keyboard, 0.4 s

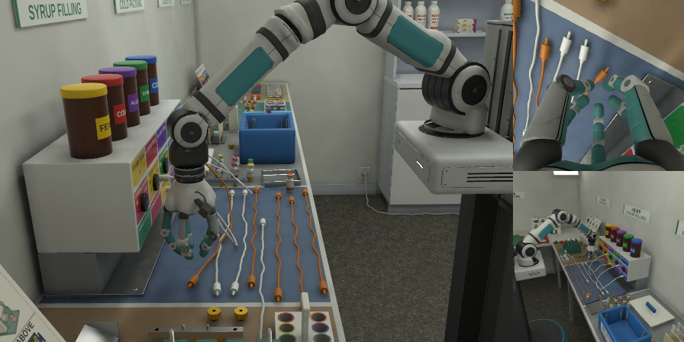R -139 496 954, -1 100 -3, -86 1 51, 33, tips 0 -24 147, 23 -8 146, 14 20 146, -14 20 147, -23 -8 147. Base. Camera 1375, -1 33 94, 100 2 0

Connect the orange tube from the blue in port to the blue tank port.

> a2 f51 s7 e3
